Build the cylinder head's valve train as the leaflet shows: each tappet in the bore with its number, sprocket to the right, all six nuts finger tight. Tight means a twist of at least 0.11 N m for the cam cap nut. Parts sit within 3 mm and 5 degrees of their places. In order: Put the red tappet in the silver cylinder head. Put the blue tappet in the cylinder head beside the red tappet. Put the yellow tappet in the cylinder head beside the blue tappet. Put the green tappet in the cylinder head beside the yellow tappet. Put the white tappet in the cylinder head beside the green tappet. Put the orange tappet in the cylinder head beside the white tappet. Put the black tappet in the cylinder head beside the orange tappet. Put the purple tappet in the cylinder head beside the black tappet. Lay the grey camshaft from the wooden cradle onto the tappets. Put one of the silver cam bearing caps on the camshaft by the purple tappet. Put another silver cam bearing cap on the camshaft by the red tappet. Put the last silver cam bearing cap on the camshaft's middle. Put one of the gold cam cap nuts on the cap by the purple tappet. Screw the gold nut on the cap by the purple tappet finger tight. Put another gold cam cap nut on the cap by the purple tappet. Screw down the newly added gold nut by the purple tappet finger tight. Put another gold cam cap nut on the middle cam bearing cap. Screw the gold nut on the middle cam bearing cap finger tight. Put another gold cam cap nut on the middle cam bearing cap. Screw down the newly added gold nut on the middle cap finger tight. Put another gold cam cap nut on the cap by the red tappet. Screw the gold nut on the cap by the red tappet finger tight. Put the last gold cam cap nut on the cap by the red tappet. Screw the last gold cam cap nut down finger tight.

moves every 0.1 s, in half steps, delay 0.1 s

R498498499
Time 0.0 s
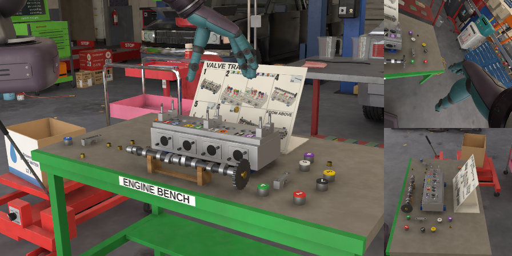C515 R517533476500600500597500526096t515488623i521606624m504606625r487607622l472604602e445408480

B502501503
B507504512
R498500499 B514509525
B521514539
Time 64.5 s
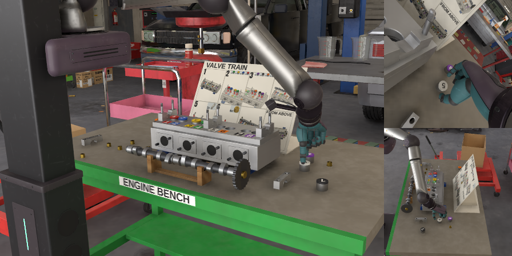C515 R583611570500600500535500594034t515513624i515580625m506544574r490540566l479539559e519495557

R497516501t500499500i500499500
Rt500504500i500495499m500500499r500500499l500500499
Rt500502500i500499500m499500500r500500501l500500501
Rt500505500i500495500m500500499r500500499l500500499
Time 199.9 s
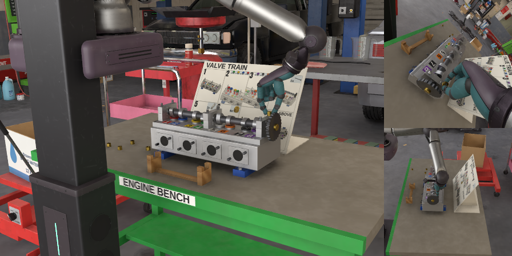C515 R559578580500600499417500556002t515535624i516559625m507544565r490541558l479540553e514482595

R501500498501652498500
R501498498500652500500t500512496m500501499r499501499l500501499
R501498498500650500500
R499498497500650500500e441440529
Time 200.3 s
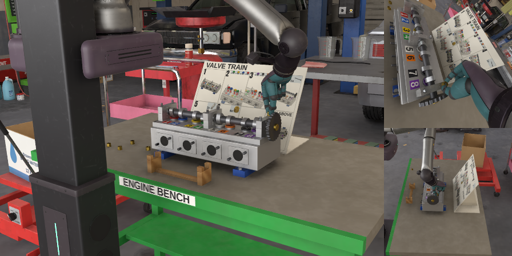C515 R559578581500600500490500599002t517534624i516559625m507544563r490542556l478541551e511472595

R499498497500650500500
R499498497499650497500t498514496r500501500e412450543
R499498497499650497500
R500498496498650499500e399464542
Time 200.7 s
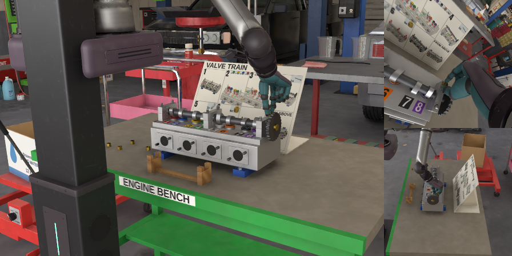C515 R559578581499600500569500573003t516533624i516558625m507545563r489543556l478541551e501462599

R500500496498652499500
R500500496498652499500
R499500497498652499500
R499500497498652499500
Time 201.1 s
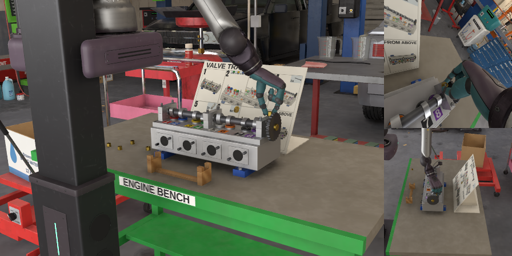C515 R559578581500600500600500495003t515533625i516557625m507545563r490543556l478541551e486456605

R499500497498650499500e486536520
R498500499499650502500t501515495i501491496
R498500499499650502500
R500500500499650502500
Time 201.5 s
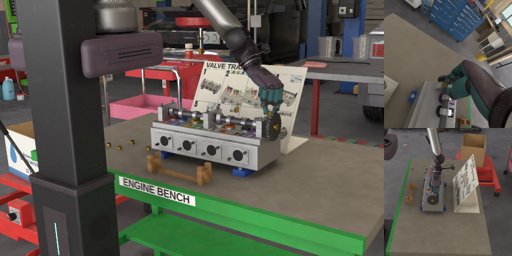C515 R559578580501600501561500420003t514533624i516557625m507545563r490543556l478541551e482460608

R501500498499644502500
R501500498499636502500
R501498498499614502500
R501498498499588502500
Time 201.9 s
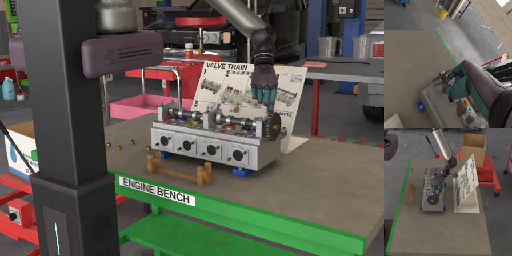C515 R559578581501600500481500402002t514534624i516558625m507545563r490543556l478541551e494468606

R501498498501554503500
Rt501509498i501492498
Rt501505499i501496499
R501498498500502500500m500500501r500499501l501500501
